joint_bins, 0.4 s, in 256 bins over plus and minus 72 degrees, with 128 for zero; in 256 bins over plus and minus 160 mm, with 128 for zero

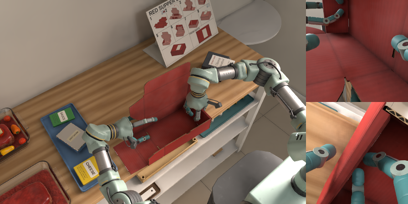R joints 93 22 -84 94 -131 124 123, 508 -87 37, 0 -5 -100, 8 100 -5, 33, tips 0 -40 147, 13 10 148, -14 10 148. L joints 66 32 -47 59 -91 106 104, 589 123 60, -12 -92 -38, -49 39 -78, 82, tips 0 58 147, 53 -31 147, -23 -13 148. Torso joints 275. Base. Camera 29 513 1058, 50 -38 -78, -62 -79 -1

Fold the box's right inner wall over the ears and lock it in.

129 129 128 128 128 128 127 32 128 128 128 123 126 128 133 126 128 128 128 128 128 128 128 128 151 128 128 128 128 128 128 128 128 128 128 128 128 128
